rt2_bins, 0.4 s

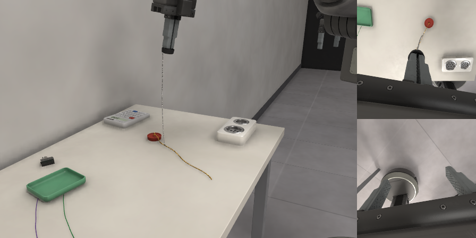R 564 -386 189, 0 0 -100, 0 -100 0, 110. L 349 608 302, 9 16 -98, 23 -97 -13, 3. Base. Camera -415 1050 421, 80 -49 -35, -53 -85 -1

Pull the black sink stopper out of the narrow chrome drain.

0 128 128 128 128 128 128 0 119 199 102 135 122 141 254 128 128 128
